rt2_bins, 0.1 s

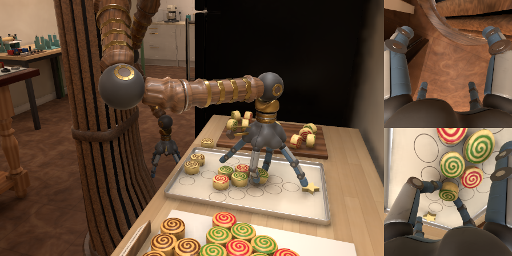R 573 -361 919, -1 0 -100, 36 93 0, 46, tips 0 -33 178, 136 0 166, 0 33 179, -135 0 166. L 66 298 524, -1 0 -100, -47 -88 0, 195, tips 0 110 179, 110 0 179, 0 -110 179, -110 0 179. Base. Camera 540 -1284 1442, -19 91 -38, 98 20 0

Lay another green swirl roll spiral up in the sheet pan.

0 126 129 126 128 128 128 214 128 128 128 128 128 128 128 128 128 128 128 128 128 128 128 128 128 128 0 128 128 128 128 128 128 128 128 128 128 128 128 128 128 128
